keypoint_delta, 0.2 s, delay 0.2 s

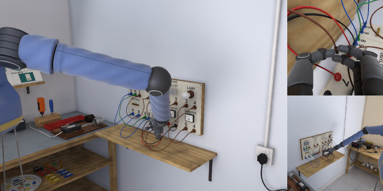R 64 675 1827, -11 52 85, -24 -84 48, 0, tips 0 -11 160, 15 15 161, -15 1 158. Base. Camera 1577, 0 24 97, 100 1 0

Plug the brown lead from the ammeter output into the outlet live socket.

R504509506513500502509492505t500509494i500490496m500498499 B500500500
